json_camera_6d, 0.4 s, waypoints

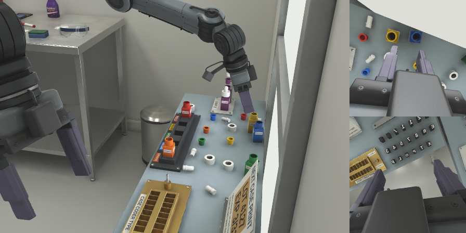R -162 95 497, 29 91 28, -49 39 -78, 94. L 218 -34 1099, 33 84 43, -6 47 -88, 38. Base. Camera 586, 1 -89 -46
{"right": {"position": [-0.162, 0.095, 0.497], "rotation": [0.822, -0.089, -0.562, -0.490, 0.394, -0.778], "gripper": 0.094}, "left": {"position": [0.218, -0.034, 1.099], "rotation": [0.944, -0.263, -0.201, -0.058, 0.468, -0.882], "gripper": 0.038}, "base": [0.000, 0.000, 0.000]}

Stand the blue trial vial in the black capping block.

{"right": {"position": [-0.162, 0.094, 0.497], "rotation": [0.822, -0.088, -0.562, -0.489, 0.395, -0.778], "gripper": 0.094}, "left": {"position": [0.253, -0.007, 1.091], "rotation": [0.924, -0.320, -0.211, -0.042, 0.463, -0.886], "gripper": 0.038}, "base": [0.000, 0.000, 0.000]}
